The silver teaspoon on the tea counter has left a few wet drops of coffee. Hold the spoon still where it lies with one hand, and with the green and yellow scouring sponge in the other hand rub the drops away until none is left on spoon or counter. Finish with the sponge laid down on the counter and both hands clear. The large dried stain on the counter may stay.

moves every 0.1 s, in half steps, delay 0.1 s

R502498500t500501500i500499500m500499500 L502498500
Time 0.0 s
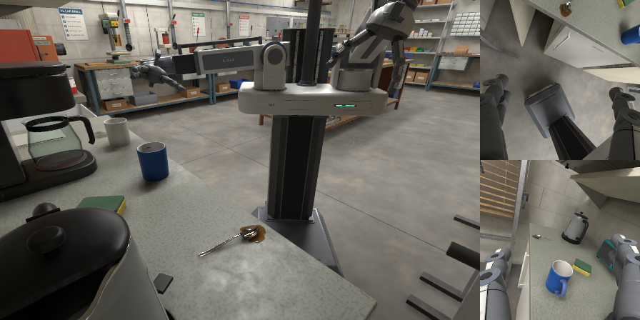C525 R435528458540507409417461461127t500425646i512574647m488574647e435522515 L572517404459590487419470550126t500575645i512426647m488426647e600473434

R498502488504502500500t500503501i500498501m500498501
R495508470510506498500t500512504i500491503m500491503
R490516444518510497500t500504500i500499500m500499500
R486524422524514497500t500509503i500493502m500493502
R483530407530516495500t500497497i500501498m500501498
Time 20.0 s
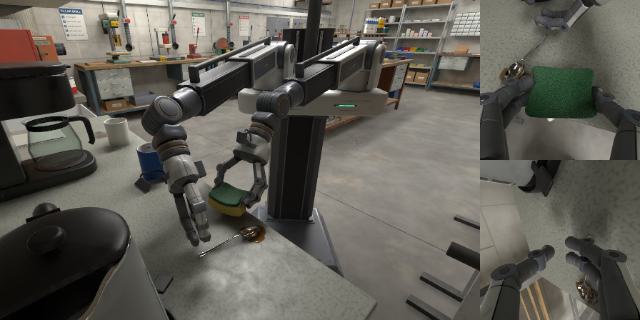C525 R482576337536569438466572560014t500484645i512515647m488515647e471531398 L497579373459571442418500558072t500546645i512459647m488456647e537532428

R504512496 L500500492
R504518494 L498500486502500502500
R504520494 L497502482504500502500
R504522496 L497504480504500502500
R502522498500500500500 L497506480504500502500
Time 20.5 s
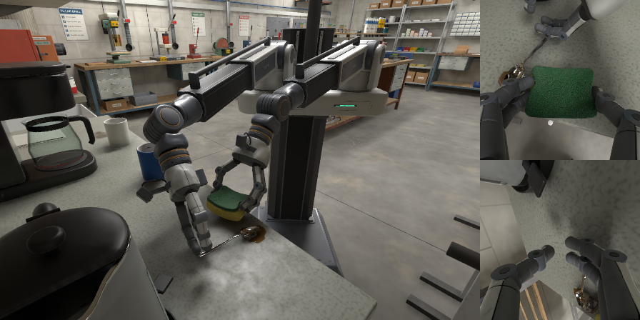C525 R483580335536569438466572560014t500484645i512515647m488515647e472534396 L496580369458572444419498558072t500546645i512459647m488456647e537533424

R502520500 L499510484504500502500
R502516502 L498514490504500502500
R502510502 L500514496504500502500
R500506502 L500510498
L498506488502500500500i500502500
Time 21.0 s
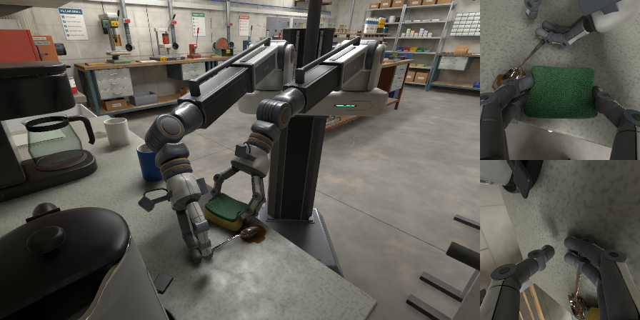C525 R483584335536569438466572560012t500484645i512513646m488512646e472538396 L495583366457573447419494558072t500547645i512459647m488456647e536535419

Rm500504501 L495502476
R502504500i500504500 L501498472i500503500m500504500
Ri500504501m500505502 L509498474t500494500m500505500
Ri500505501m500506502 L513498476i500504500
Ri500506502m500507502 L515498480
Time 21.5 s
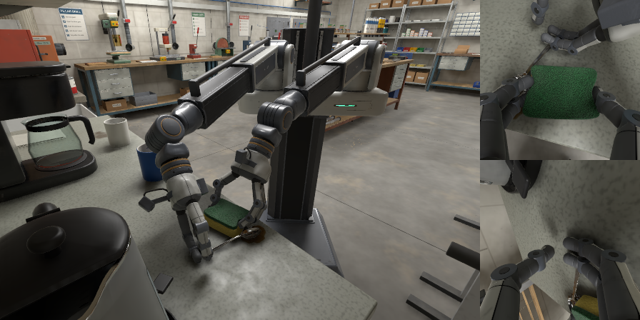C525 R483585335536570438466572561011t500484645i512512645m488512646e472539396 L496584361457573447419494558072t500547645i512458647m488457647e536536414

Rm500508502 L518498493
Ri500506502 L526498505i500503500
Ri500507502m500509502 L530498513t500495500m500503500
Rm500509503 L531498517
Ri500507502m500509503 L531498519i500502500
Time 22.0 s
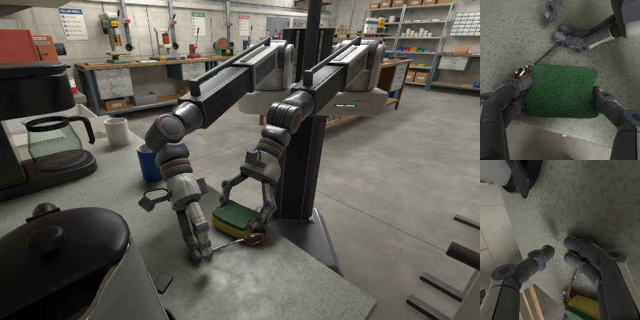C525 R483584335536570438466572561012t500484645i512513646m488513646e472538396 L501584361457573447419494558072t500547645i512459647m488457647e540536413

Ri500507502m500509503 L531498519t500496500
Ri500507502m500510503 L531498517m500503500
Ri500507502 L531498517
L533498519t500495500i500503500
Ri500507502 L531498521t500494500i500504500m500504500
